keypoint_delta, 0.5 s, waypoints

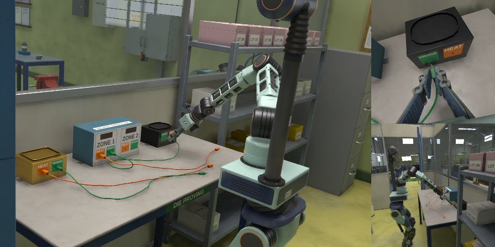R 2 630 1999, -53 74 41, 61 0 79, 11. Base. Camera 1515, 3 27 96, 99 -11 0

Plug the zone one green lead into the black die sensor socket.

R482501511507501507494501490 B500500500
